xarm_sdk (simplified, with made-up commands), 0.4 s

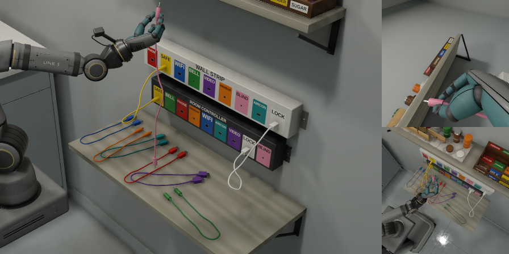R 467 -162 569, 80 29 53, 34 -94 0, 3, tips 13 27 104, 14 49 106, 5 37 56. Base. Camera -462 -1205 1139, 60 58 -55, 71 -70 3
arm.set_servo_cartesian([466.7, -161.6, 568.5, -0.3, -57.7, -159.9])
arm.set_gripper_position(33)
arm.move_thumb(13.4, 27.4, 104.4)
arm.move_index(13.6, 48.7, 105.8)
arm.move_middle(5.4, 37.5, 56.1)
base.move(0.0, 0.0, 0.0)

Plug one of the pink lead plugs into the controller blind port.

arm.set_servo_cartesian([466.8, -161.6, 568.6, -0.3, -57.7, -159.9])
arm.set_gripper_position(0)
arm.move_thumb(14.2, 33.4, 102.7)
arm.move_index(14.4, 42.6, 103.9)
arm.move_middle(5.4, 37.5, 56.2)
base.move(0.2, 0.0, 0.0)
